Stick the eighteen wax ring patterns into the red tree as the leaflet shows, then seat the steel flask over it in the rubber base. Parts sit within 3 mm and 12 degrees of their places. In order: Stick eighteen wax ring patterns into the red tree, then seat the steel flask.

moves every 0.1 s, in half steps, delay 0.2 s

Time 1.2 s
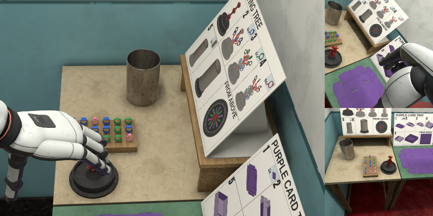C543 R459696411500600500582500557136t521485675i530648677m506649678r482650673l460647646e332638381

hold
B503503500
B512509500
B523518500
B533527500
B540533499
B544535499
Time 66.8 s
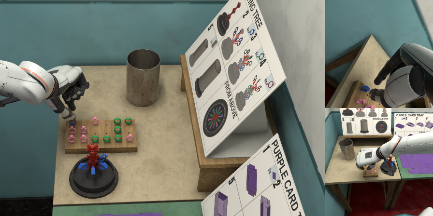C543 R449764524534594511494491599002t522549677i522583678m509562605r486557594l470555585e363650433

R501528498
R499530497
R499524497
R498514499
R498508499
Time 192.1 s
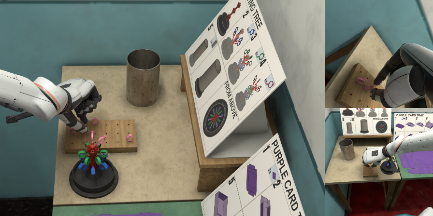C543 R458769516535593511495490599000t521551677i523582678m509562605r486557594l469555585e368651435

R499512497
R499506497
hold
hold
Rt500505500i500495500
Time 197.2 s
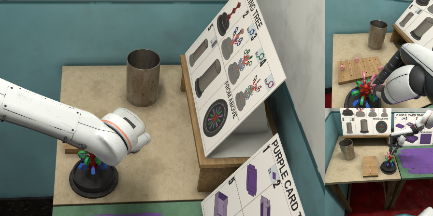C543 R475750478466591522551498586000t521558677i523574678m509562596r486558586l470557577e389656429

Rt500499500i500499500
Ri500501500
Rt500498500i500502500
Rt500498500i500502499
Rt500498500i499507501
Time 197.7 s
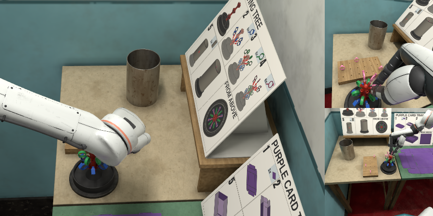C543 R475750478466591522551498586000t521556677i524573678m509562596r486558586l470557577e389656429

Rt501495499i498514500m500500503r500500503l500499502
Rt501495499i498517499m500499506l501498504
Rt500497500i499509498m500500503r500500503l501498504
Ri500501500m500500503r500500503l501499503
Rt500501500i500497501m500500503r500500503l500500503
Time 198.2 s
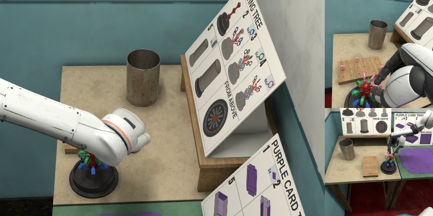C543 R475750478466591522551498586002t522550676i522585677m509562601r486558588l470556580e389656429

Rt500501500m500500503r499500503
Ri500498500m500500503l500500502
Rr500499502
hold
R503498497
R512496492
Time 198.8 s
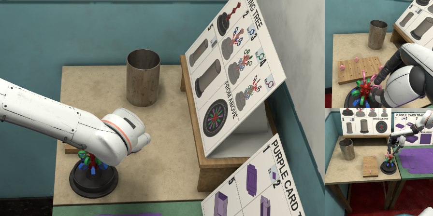C543 R475750478466591522551498586001t521550677i523582678m509562605r486558593l470555584e389656429

R521492487
R526484485
R529478493498496495500
R527480509493490486500
R521484526492484477500
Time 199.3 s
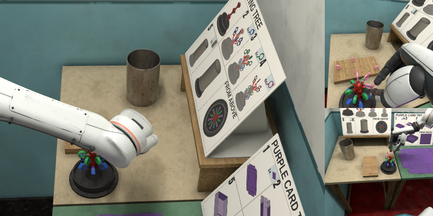C543 R481748475466591522551498586001t521550677i523582678m509562606r486557594l470555584e392658428

R516490539490480472500
R513498547491480470500
R510504554494478469500
R505512559494478467500
R501518564497480466500
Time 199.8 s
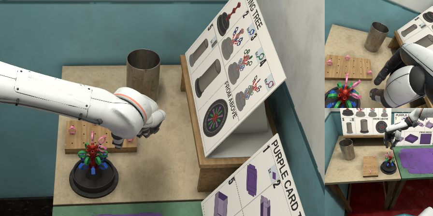C543 R487746484485598510535496594001t521550677i523582678m509562606r486557594l470555584e392658432

R499524565499480467500
R496530561501478468500
R494536556501478468500
R493540551501478468500
R495538543503480468500
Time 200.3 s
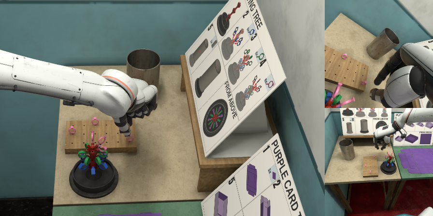C543 R490753501513599506512492599001t521550677i523582678m509562606r486557594l470555584e389657437

R495536533504482471500
R493534521504486480500
R497528507
R498518499
R499506497501500498500
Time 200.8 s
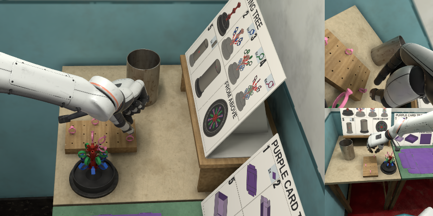C543 R490763511534593511494491599001t521550677i523582678m509562606r486557594l470555584e388657440

R496500498
hold
hold
R501510494
R502520490
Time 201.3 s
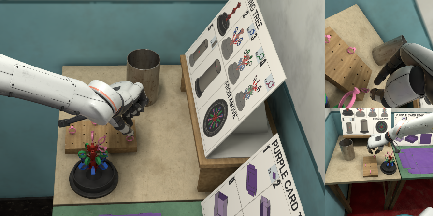C543 R490765511535593511494491599001t521550677i523582678m509562606r486557594l470555584e389657440

R503526493
R502524496
R499524497
R498518499
R498508499
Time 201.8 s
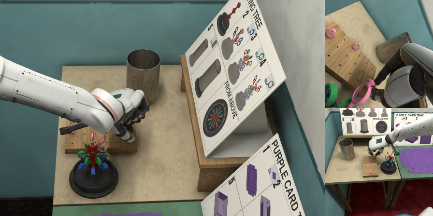C543 R491771510535593511494491599001t521550677i523582678m509562606r486557594l470555584e392659441

R496504498
hold
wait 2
Rt500505500i500495500
hold
Rt500505500i501495500
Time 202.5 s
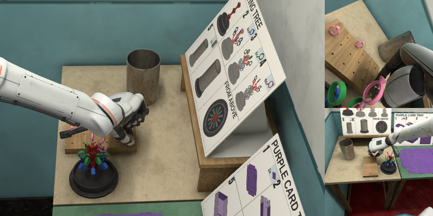C543 R491773510535593511494491599001t521550677i523582678m509562606r486557594l470555584e393659441

Rt500505500i501495500
R499496497t500505500
R499490497t500503499i500496499m500500499
R500480500t501507497i501492497m500500496r500500496l500501497
R500470500t500508497i501491497m500499495l501501496
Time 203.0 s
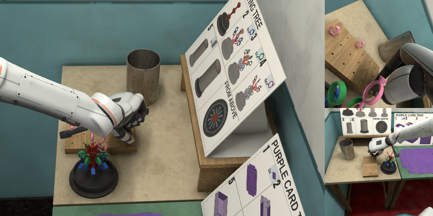C543 R491773510535593511494491599000t521557677i523576679m509562606r486557594l470555584e393659441

R498460499t500506498i501494498m500500495r500500496
R499452497m500500495r500500496l501501496
R498446495502508505500t501506498m500500496r500500496
R498444488504522510500m500500496r500501496l500501497
R499448478506530516500m500500496r500501496l500501497
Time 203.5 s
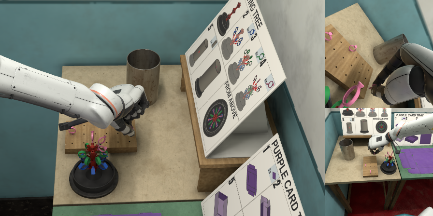C543 R491765510536593511494491599000t521559676i524573678m509562599r486557589l470556580e389657440

R497452471508534517500t501507498i501494498m500500496r500501496l500501497
R495456465508534517500m500500496r499501496l500501497
R492456462509532515500m500501496l500501497
R494458458509532515500r499502498l500501498
R492462453509534515500
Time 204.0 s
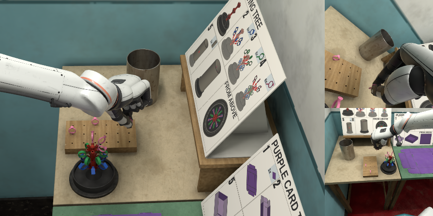C543 R490751504525596509523485596000t521559676i524573678m509562592r486558582l469558574e380654436

R491466450509534515500
R490466448509532515500m500501499r500502499
R487472449509532515500
R487476449509532515500
R485480448509532515500
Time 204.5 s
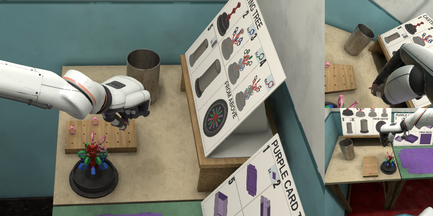C543 R487741491514598513554481582000t521559676i524573678m509563590r485560580l469559573e369651431

R482482446509534515500
R480488450509532515500
R477492451509532515500
R477498453509532515500
R475500457509532515500
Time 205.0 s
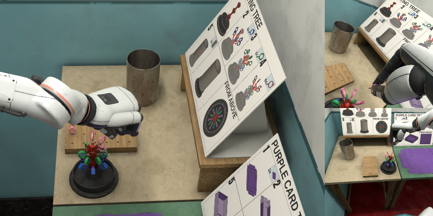C543 R482736478506598521579483559000t521559676i524573678m509564589r486561580l469559572e357650428

R475504461509532515500
R476508466509532515500
R476512470509534515500
R477516477510534513500
R479520487511532511500
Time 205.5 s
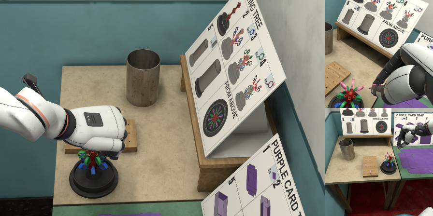C543 R475736467501595531595490529000t521559676i524573678m509564589r486561580l469559572e346650427

R484524497511532511500
R487528510508526508500
R492530523
R495528526
R498522521
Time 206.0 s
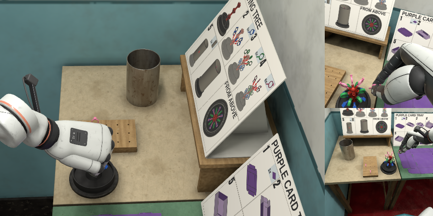C543 R470742465502591541600498498000t521559676i524573678m509564589r486561580l469559572e339651426

R497512512
hold
Rt502506498
hold
hold
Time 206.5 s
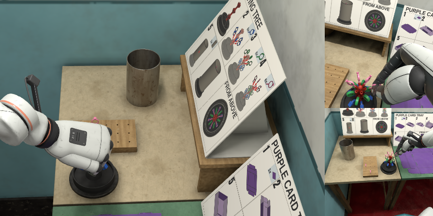C543 R470747470502591541600499498000t521559676i524573678m509564589r486561580l469559572e341651425

hold
hold
R503500499
hold
hold
hold
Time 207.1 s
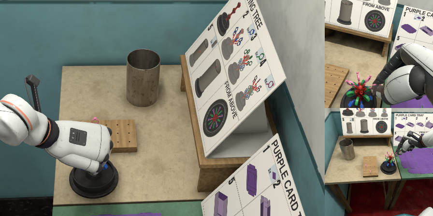C543 R470747470502591541600499498000t522559676i524573678m509564589r486561580l469559572e341651425

R497506507
R495512513
R496512514
R498506510
R499506506
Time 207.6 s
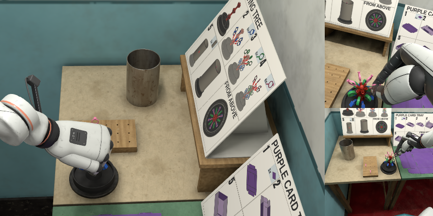C543 R469748471502591540600499498000t522559676i524573678m509564589r486561580l469559572e342651425

R499506506
R499506506
R498504504
R499502502
hold
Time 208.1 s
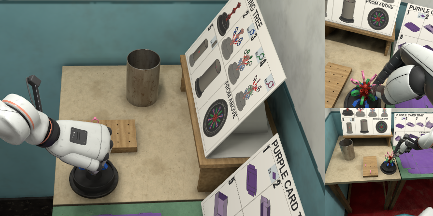C543 R469750473502591540600499498000t522559676i524573678m509564589r486561580l469559572e343651425

hold
Rt501503499i501497499
Rt501500500i500499500
Rt500499500i500501500
Rt500498500i499502500
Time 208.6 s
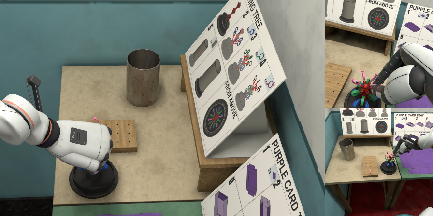C543 R469750473502591541600499498000t522558676i524573678m509564589r486561580l469559572e343651425

Rt500498500i499503500
Rt500497500
Rt500494500i499508500m500499506r500497504l501498504
Rt500494500r500498504l500498504
Rt500497500i499505500m500498510r500497509l501497508
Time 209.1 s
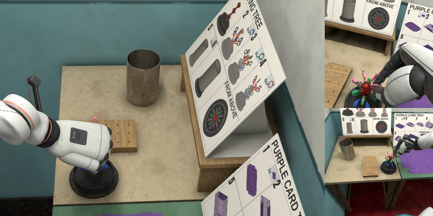C543 R469751474502591541600499498000t521555676i523576678m509564589r486561580l469559572e343651425

Rm500500506
Rm499502505r500500505l501500504
Rm500500503r500500503l501500502
Rm500500503r500500503l500500503
hold
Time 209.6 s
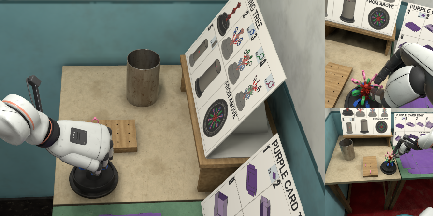C543 R469751474502591541600499498001t521551676i522582678m509564601r486558590l470556581e343651425

Rm500500502r500499502l500500502
R498498495m500499502
R500498485
R502492475m500499501
R503484468
R502476470496494498500
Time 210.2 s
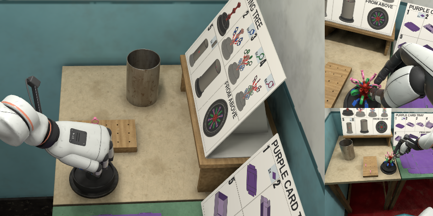C543 R469750472502591541600498498000t521551676i522582678m509562605r486557593l469556585e343651425

R499472476491480496500
R497468486487468495500
R492468499486466492500
R489472511488466488500
R484474522488466488500
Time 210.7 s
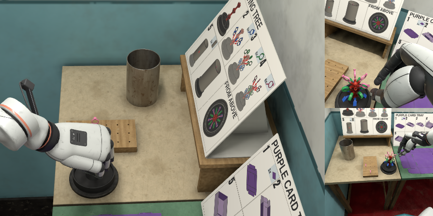C543 R469744465500593535599496512000t521551676i522582678m509562605r486557593l469556585e341651426

R481478529488466488500
R478484536490466487500
R477490544490466487500
R477494549490466487500
R475498553490466487500
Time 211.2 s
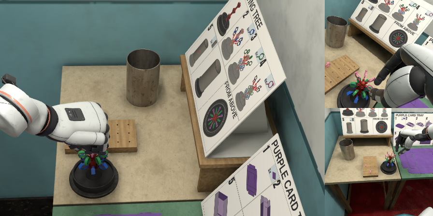C543 R465738471502597523589488544000t521551676i522582678m509562605r486557593l469556585e338652426

R475504553490468487500
R474510556491466485500
R475516559493466486500
R477524560492466488500
R477530558492466488500
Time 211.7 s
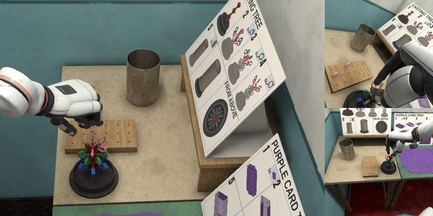C543 R458738485509599513568484571000t521551676i522582678m509562605r486557593l469556585e338652423

R480534557493468486500
R481540555493468486500
R482542553493466486500
R481542549493466486500
R483544545494466484500
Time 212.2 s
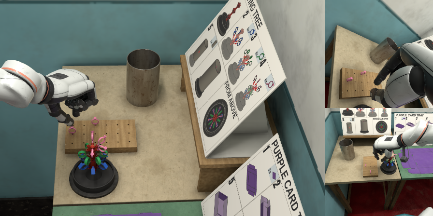C543 R453747501519598508540485590000t521551676i522582678m509562605r486557593l469556585e346650423

R485544539496468485500
R486542533496468485500
R489538526496466485500
R494532515498474488500
R498528506501488494500
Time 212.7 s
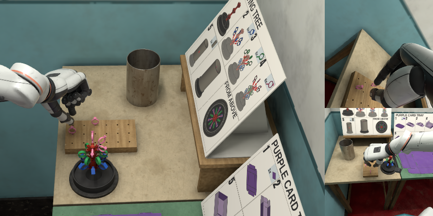C543 R450758513531595508507489599000t521551676i522582678m509562605r486557593l469556585e356650428

R499518497
hold
R499500497
hold
hold
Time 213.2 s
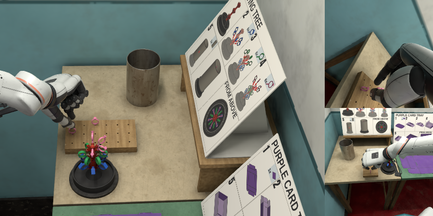C543 R449764515535593511494491599000t521551676i522582678m509562605r486557593l469556585e360650430

R503514499
R505528498
R503534497
R501528498
R501522498
